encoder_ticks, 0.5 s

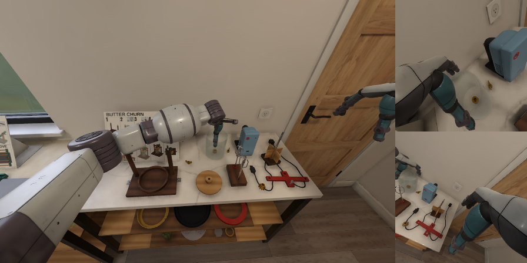R joints -14 77 52 117 79 -82 17, 503 -571 404, 1 0 -100, 100 0 1, 119, tips 21 -14 152, 30 130 154, 6 130 155. L joints 83 14 -80 84 40 -71 57, 773 -158 142, 0 0 -100, -97 26 0, 119, tips 21 25 146, 30 -138 149, 6 -139 150. Torso joints 548. Base. Head -4 38. Camera 141 -5 679, 78 -5 -62, -6 -100 0
1888,2920,2640,3381,2951,1111,2236,119,21,-14,152,30,130,154,6,130,155,2987,2202,1137,3001,2509,1236,2699,119,21,25,146,30,-138,149,6,-139,150,548,0,0,2048,2007,2486

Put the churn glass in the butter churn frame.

1888,2919,2641,3382,2951,1110,2236,119,21,-14,152,30,130,154,6,130,155,2987,2203,1137,3003,2507,1236,2700,119,22,31,141,30,-132,152,6,-117,154,548,0,0,2048,2007,2486
